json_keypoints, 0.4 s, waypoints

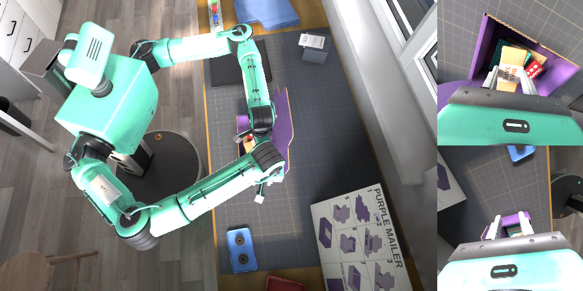R 677 -118 221, -1 0 -100, -96 -28 1, 38. L 619 63 106, 0 0 -100, -60 80 0, 49. Base. Camera 700 -398 1101, -21 37 -90, 94 33 -8
{"right": {"points": [678.3, -118.4, 340.9, 704.7, -110.0, 220.6, 649.0, -126.1, 221.3]}, "left": {"points": [619.3, 62.6, 226.0, 598.1, 90.6, 106.1, 639.4, 35.3, 105.8]}, "base": [0.0, 0.0, 0.000]}

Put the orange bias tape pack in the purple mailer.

{"right": {"points": [678.5, -118.3, 340.9, 704.9, -110.0, 220.5, 649.1, -126.2, 221.2]}, "left": {"points": [620.3, 63.1, 178.7, 600.0, 90.1, 58.9, 639.5, 36.8, 58.6]}}
